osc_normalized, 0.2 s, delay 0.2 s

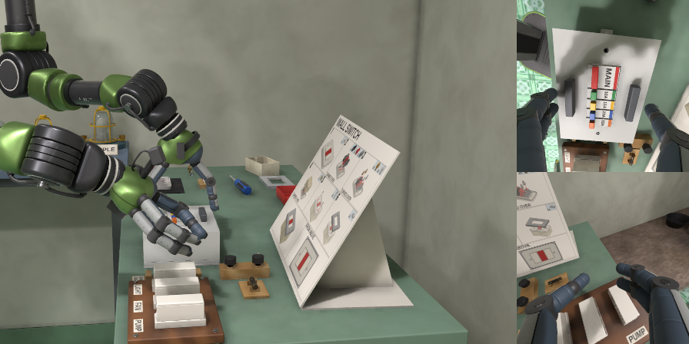R 600 -220 143, 82 0 -57, 0 -100 0, 37, tips 0 -28 145, 12 27 146, -12 26 146. L 477 104 97, 1 -1 -100, 93 37 0, 123, tips 0 69 145, 12 -71 146, -12 -71 146. Base. Camera 887 -1170 468, -19 96 -22, 98 20 2

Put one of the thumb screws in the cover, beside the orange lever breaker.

[0.000, 0.000, 0.000, 0.000, 0.000, 0.000, 0.40, 0.000, 0.000, 0.000, 0.000, 0.000, 0.000, 0.000, 0.000, 0.000, -0.002, -0.005, 0.032, 0.000, 0.000, 0.000, -0.98, 0.000, 0.000, 0.000, 0.000, 0.000, 0.000, 0.000, 0.000, 0.000, 0.000, 0.000, 0.000]
